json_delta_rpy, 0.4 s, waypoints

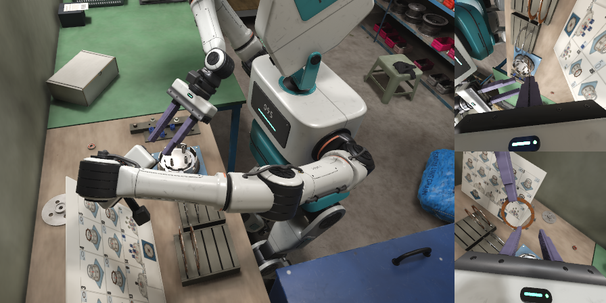R 455 -26 217, 73 20 -66, 37 -92 13, 47. L 520 72 234, -32 -55 -78, 85 20 -49, 1. Base. Camera 565 572 855, -31 -59 -74, -91 41 5

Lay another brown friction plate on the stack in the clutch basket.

{"right": {"position": {"x": 6.7, "y": 14.6, "z": -0.4}, "rotation": {"roll": 0.1, "pitch": -3.6, "yaw": 2.3}}, "left": {"position": {"x": -5.3, "y": -30.7, "z": -8.2}, "rotation": {"roll": -6.5, "pitch": 6.9, "yaw": 6.8}, "grip": 0.00}}
